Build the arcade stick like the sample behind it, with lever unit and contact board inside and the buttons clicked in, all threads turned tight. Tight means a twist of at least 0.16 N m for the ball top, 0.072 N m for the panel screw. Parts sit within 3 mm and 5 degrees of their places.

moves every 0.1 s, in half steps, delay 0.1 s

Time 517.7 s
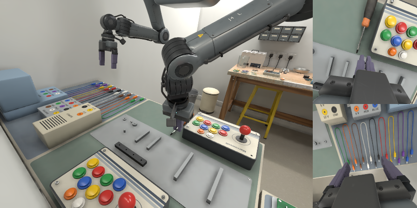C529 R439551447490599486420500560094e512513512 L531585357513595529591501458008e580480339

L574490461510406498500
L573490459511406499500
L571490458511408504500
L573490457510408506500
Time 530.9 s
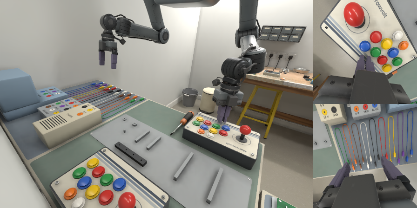C529 R439551447490599487420500560094e512512512 L578584370501600490400500497008e618506445

L572496446463500502500
L585496436458500500500
L591494431454500497500
L581492442459500497500
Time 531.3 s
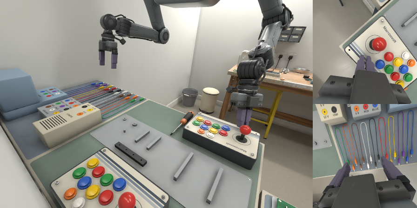C529 R439551447490599487420500560094e512512512 L595583357500593463400499497008e643489438

L558494459471500498500
L530498479484500499500
L510500493
hold
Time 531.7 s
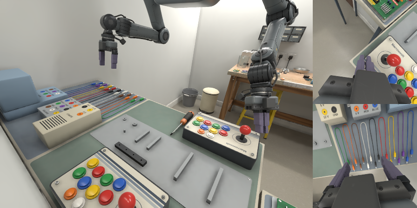C529 R439551447490599487420500560094e512512512 L605582350501585447400500497008e647483439

hold
L501504502483500501500
L502506504465500501500
L501508511459500497500
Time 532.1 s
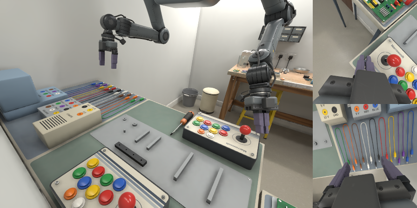C529 R439551447490599486420500560094e512512512 L605582350501580440400499497008e646484441

L500504509461500496500
L500504504475500499500
L502506504
L501506502
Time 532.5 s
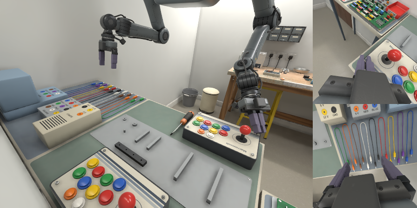C529 R439551447490599487420500560094e512512512 L605584351502564423400500498008e639488449

L499506503e502502495
L499508503
hold
L502502504
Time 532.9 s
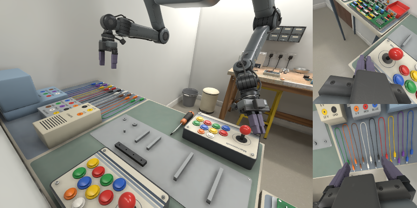C529 R439551447490599487420500560094e512513512 L605585352502564423400500498008e639488448

L501502506
L500502509
L501502511
hold
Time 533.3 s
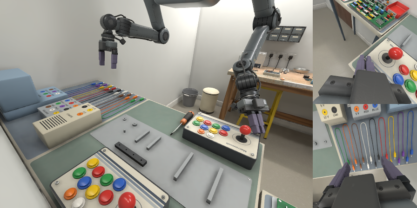C529 R439551447490599486420500560094e512512512 L605585352502564423400500498008e638488449

hold
hold
L501504511
hold
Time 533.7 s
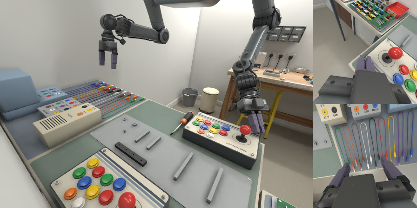C529 R439551447490599486420500560094e512513512 L605585352502564423400500498008e638488449

L501502511
L501502511
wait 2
L500500504500500500500
hold
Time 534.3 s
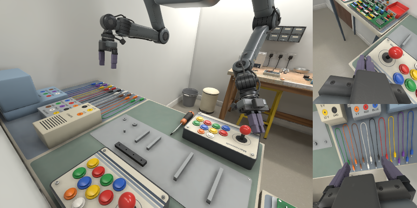C529 R439551447490599486420500560094e512513512 L605585353502563423400500498008e638488449

hold
hold
L501500502500500500500
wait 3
L501500502500500500510
L500500500500500500507
hold
